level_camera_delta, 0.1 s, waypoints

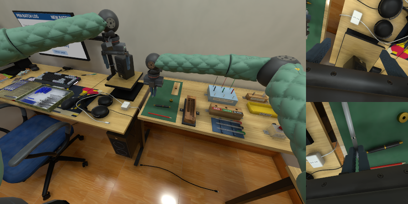R 4 460 589, -1 100 -2, 96 0 -27, 8. L -195 289 615, 0 100 0, -99 0 13, 110. Camera 524, 0 67 74, 100 0 0

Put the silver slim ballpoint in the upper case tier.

R576466453502500499499 L500500500500500500500
